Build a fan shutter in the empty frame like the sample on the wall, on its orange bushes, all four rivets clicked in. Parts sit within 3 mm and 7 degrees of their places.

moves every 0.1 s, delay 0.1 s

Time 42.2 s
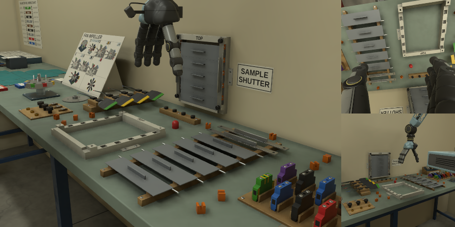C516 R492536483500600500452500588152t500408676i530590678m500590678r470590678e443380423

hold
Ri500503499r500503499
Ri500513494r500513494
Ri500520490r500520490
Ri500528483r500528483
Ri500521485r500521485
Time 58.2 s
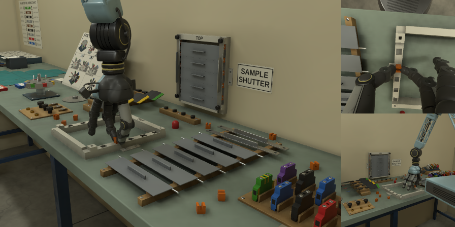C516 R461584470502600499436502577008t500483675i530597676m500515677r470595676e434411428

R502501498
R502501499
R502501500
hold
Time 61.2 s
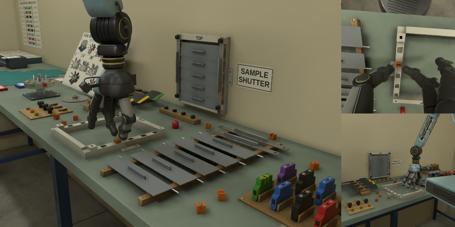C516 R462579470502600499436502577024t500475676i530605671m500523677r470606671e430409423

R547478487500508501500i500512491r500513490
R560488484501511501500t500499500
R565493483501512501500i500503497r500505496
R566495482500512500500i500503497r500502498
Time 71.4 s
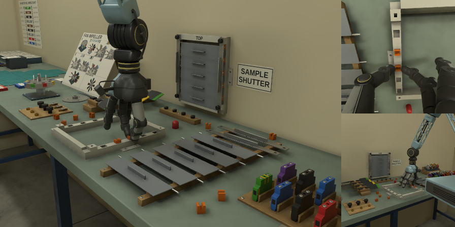C516 R470585477499600501445499583015t500480676i530605672m500518678r470601673e439415429

Ri500514490r500516489
R500499500t500498500i500509493m500502500r500514490
R500493499t500495500m500505500r500510492
R500484499t500494500i500502498m500506500
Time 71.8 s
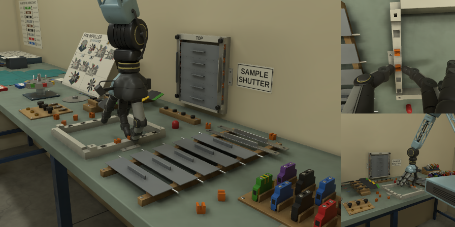C516 R470584477499600501445499583018t500478676i530623659m500520678r470622660e439415429

R503472495500498500500t500495500i500501499m500505500r500502498
R507464490500494500500i500501499r500504496
R516468478500488500500i500503497
R523478468501483500500
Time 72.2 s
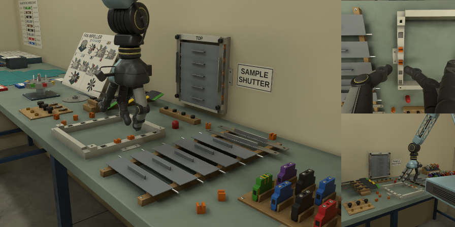C516 R472573474500600500440499580029t500473676i530622659m500525678r470622660e433410422

R528488462501480501500
R530492459501479501500
R531494457500477501500
R533496455500476501500
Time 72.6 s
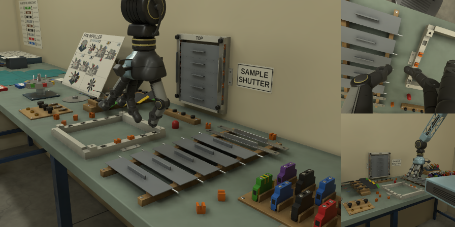C516 R483567459499600502420498560029t500473676i530622659m500525678r470622660e433408407

R534497453500475501500
R536498451500474501500
R537500449500473500500
R537502449500473501500
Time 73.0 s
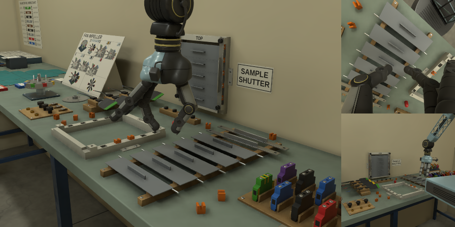C516 R497566440496600501404496527029t500473676i530622659m500525678r470622660e438411392

R537503448500473501500
R537505449500473501500
R536506450500473500500
R534506453500475500500
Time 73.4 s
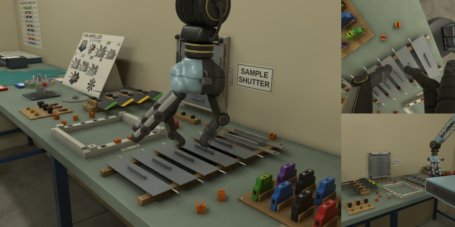C516 R513568419494600500401494489029t500473676i530622659m500525678r470622660e444419375

R530508459499478500500e513523467
R522514470499483500500e515528465
R514521481499489500500e516532464
R507523491e514528472
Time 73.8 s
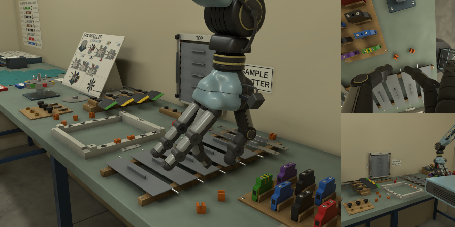C516 R524572404494600498408494461029t500473676i530622659m500525678r470622660e450429360

R502521498
R500513501
R500505501
hold
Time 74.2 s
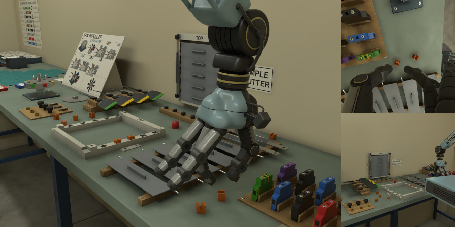C516 R525579402494600498409494459029t500473676i530622659m500525678r470622660e455437353

hold
hold
R499500500
hold
hold
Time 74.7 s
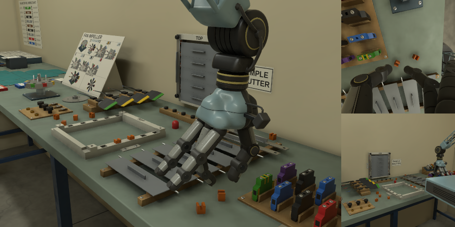C516 R525579402494600498409494459029t500473676i530622659m500525678r470622660e455437353

R499500500
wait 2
R500501500i500503497r500503497
R500504500t500501500m500498500
R500509501t500505499i500501499m500492498r500501499
R500516501t500501500i500503497m500498500r500504497
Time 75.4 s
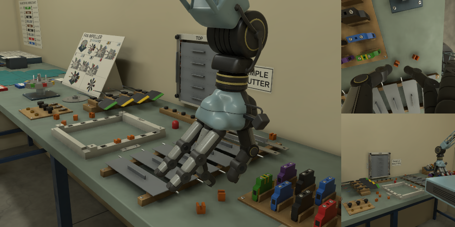C516 R525580402494600498409494459029t500473676i530622660m500525678r470621660e455437353

R499521501t500505499i500501499m500494498r500502498
R499518501t500500501i500504496m500501501r500504496
R500511500t500504500i500504496m500498501
R500504501t500504500m500498501
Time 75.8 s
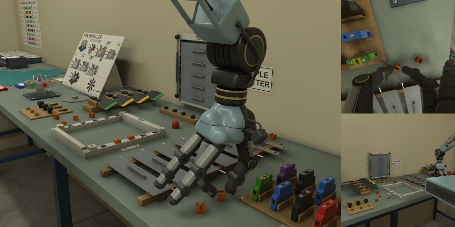C516 R524587403494600498409494459020t500476675i530620661m500520677r470623659e458441353

Rt500505500m500496500
R500500500t500504500m500495500
Rt500504500m500496500
Rt500504500m500496500
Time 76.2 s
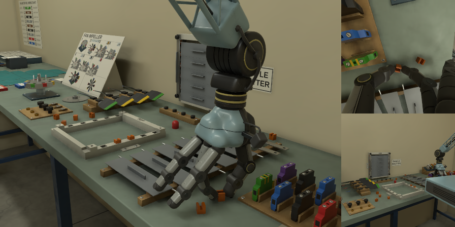C516 R525588403494600498409494459013t500480676i530620661m500517678r470625657e459442353

Rt500502499i500504496m500496498r500499501
Rt500506497i500501499m500489495r500494505
Rt500510495i500497503m500483492r500493506
Rt500510496i500494505r500492506
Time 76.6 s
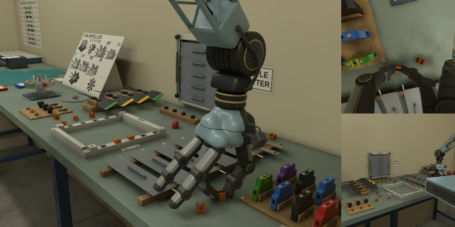C516 R525588403494600498409494459009t500482675i530618662m500515677r470622659e459442353

Rt500510496i500493505m500485494r500492506
Ri500493505r500492506
Rr500492505
Ri500495503r500492505
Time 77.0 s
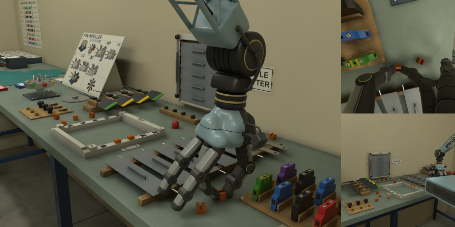C516 R525588403494600498409494459008t500483675i530611668m500514677r470613666e459442353

Ri500495503r500492505
Ri500495503r500492505
Ri500495503r500492505
Rr500492504
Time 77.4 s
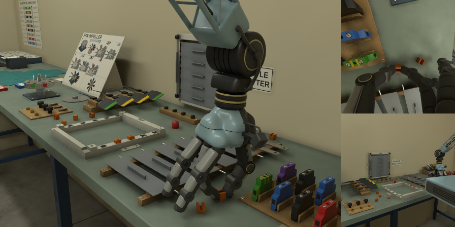C516 R525588403494600498409494459008t500483675i530606671m500514677r470604672e459442353

hold
hold
R500492501
R500483501i500498501r500498501
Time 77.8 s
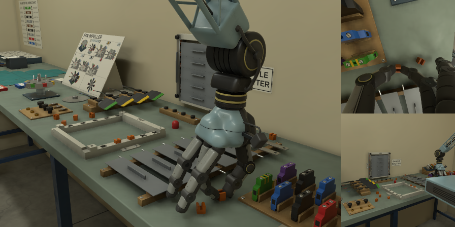C516 R525588403494600498409494459008t500483675i530603673m500514677r470596676e459442353

R496470504500502500500
R490462508500506501500
R478465519500512501500
R466475529500518500500
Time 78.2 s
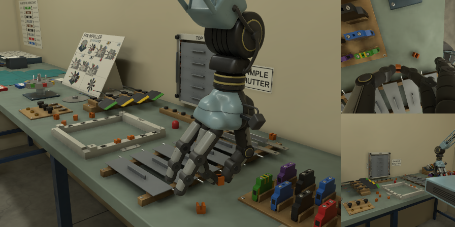C516 R523578404494600498407494463008t500483675i530601674m500514677r470595676e454435355

R456486538500523500500
R452490541500525500500
R450494542501526501500
R450496542501526501500e481477531
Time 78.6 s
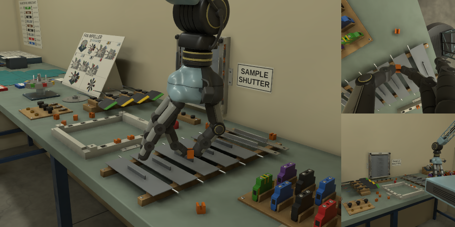C516 R504570420494600500400494496008t500483675i530601674m500514677r470594677e443419369

R450498543501526501500e482479532
R449499544500526501500e483480535
R449501544500526501500e483482537
R450503542501526501500e484484538
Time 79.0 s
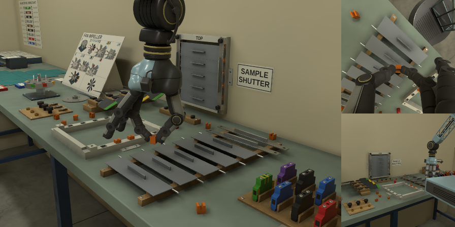C516 R486569435494600502404494528008t500483675i530601674m500514677r470594677e437412380

R452504541501525501500e485487537
R454504539501524501500
R457506537500522501500
R461506533500520500500
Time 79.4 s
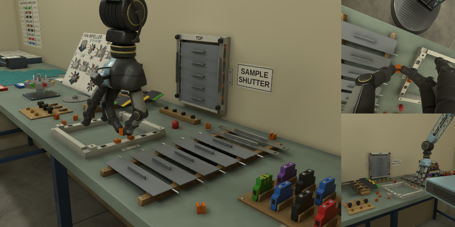C516 R466571452495600504420493560008t500483675i530601674m500514677r470594677e430406396

R470511526501515500500
R480516517501510501500
R490521508501505501500
R496521503
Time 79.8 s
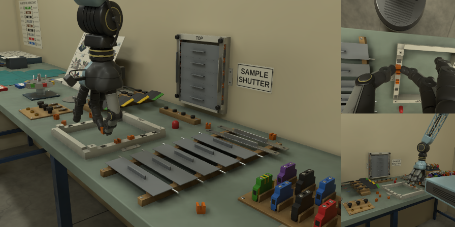C516 R453575462496600505436493577008t500483675i530601674m500514677r470594677e428405409

R498515501500500500500
R500507500
R501502500
hold
